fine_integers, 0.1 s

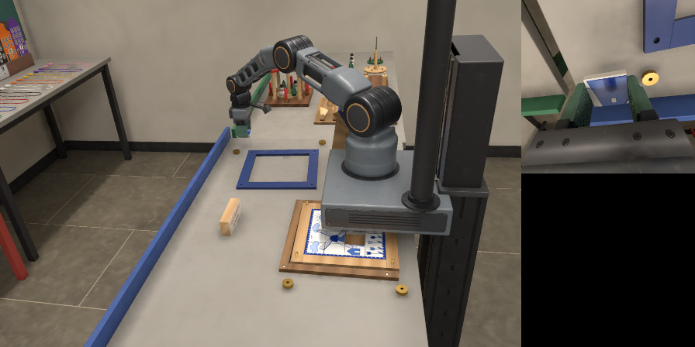R 524 -381 65, 0 -1 -100, -4 100 -1, 49. Base. Camera 78 1131 775, 22 -84 -50, -97 -21 -9
52391,-38136,6490,-621,31379,-145,4902,0,0,0

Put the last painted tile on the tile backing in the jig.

54367,-32555,9637,-2019,31412,-148,4219,-3,0,6
